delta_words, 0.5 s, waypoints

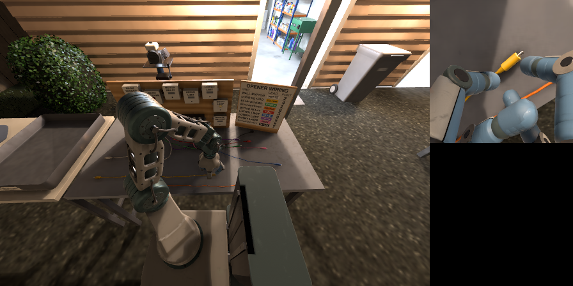R -33 680 399, -6 100 -1, 5 0 -100, 13, tips 0 -16 157, 43 0 158, 0 16 157, 24 0 99. Base. Head -90 48. Camera 727, 0 74 67, 100 0 0

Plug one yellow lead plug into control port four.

R right 5 down 22 away 8 cw 1 close 1t500500500i500500500m500500500r500500500 B500500500 E500500
